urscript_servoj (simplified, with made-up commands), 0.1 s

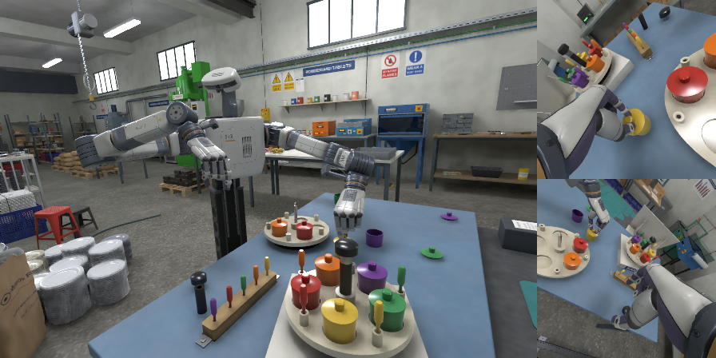R joints 89 65 -70 121 80 -75 33, 500 -220 237, 0 0 -100, 91 42 0, 47, tips 15 4 124, 15 89 125, 6 43 74, -10 40 66, -22 39 60. L joints 72 24 -68 61 87 -62 -31, 691 85 68, 0 0 -100, -49 87 0, 4, tips 15 -32 124, 16 -57 126, 6 -45 63, -10 -42 56, -22 -42 51. Torso joints 693. Base. Camera 1217 -420 416, -87 44 -23, 47 88 -5
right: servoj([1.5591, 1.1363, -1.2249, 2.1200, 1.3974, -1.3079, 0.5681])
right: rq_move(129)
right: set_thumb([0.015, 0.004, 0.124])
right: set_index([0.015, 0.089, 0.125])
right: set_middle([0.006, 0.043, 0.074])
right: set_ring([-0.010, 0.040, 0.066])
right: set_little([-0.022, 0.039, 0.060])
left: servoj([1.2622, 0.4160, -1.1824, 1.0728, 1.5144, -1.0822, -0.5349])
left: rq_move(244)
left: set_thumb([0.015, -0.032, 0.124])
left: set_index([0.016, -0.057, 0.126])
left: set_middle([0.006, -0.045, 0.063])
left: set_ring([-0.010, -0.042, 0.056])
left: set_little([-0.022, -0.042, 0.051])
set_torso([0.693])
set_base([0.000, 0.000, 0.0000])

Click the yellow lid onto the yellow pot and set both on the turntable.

right: servoj([1.5608, 1.1379, -1.2235, 2.1246, 1.3981, -1.3095, 0.5708])
right: set_little([-0.021, 0.039, 0.060])
left: servoj([1.3000, 0.4691, -1.1665, 1.1933, 1.5074, -1.1377, -0.4442])
left: rq_move(255)
left: set_thumb([0.016, -0.045, 0.121])
left: set_index([0.018, -0.044, 0.121])
left: set_middle([0.006, -0.044, 0.064])
left: set_ring([-0.010, -0.042, 0.057])
